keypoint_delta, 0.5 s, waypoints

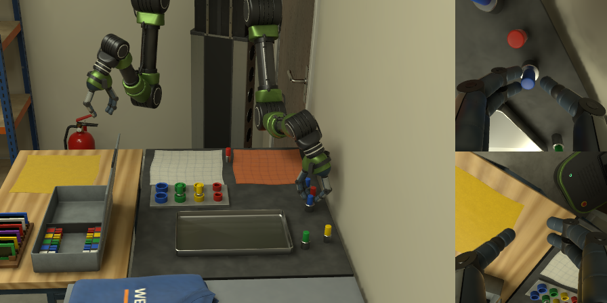R -427 880 1967, 0 100 0, 78 0 62, 40, tips 0 -29 145, 12 28 146, -12 28 146. L 283 993 1609, -4 100 3, 82 5 -57, 22, tips 0 20 145, 12 -19 147, -12 -19 147. Base. Camera 1868, 1 46 89, 100 -2 0

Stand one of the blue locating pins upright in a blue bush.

R500500500503500503496500497t500500500i500500500m500500500 L501503500488499508510501492t500492500i500509500m500504500 B500500500
